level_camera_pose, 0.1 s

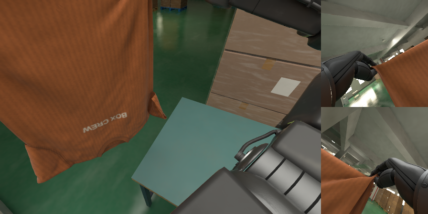R -39 12 485, -76 43 50, -30 -90 32, 0, tips 7 44 100, 19 44 105, 2 50 107, -10 40 103, -23 42 92. L -398 12 243, -9 51 86, 18 85 -49, 0, tips 13 -45 100, 18 -52 106, 2 -44 104, -11 -42 103, -23 -43 92. Base. Head -35 45. Camera 811, 0 71 70, 100 0 0
R490503371424543550470410532000t500500500i500500500m500500500r500500500l500500500 L401503311491551586518585451000t500500500i500500500m500500500r500500500l500500500 B500500500 E500500

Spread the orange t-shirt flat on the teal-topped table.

R498505370423529556480405522000t510524484i497482491m502485492 L407505311491549587517587453000t504479485i498524489m501507496
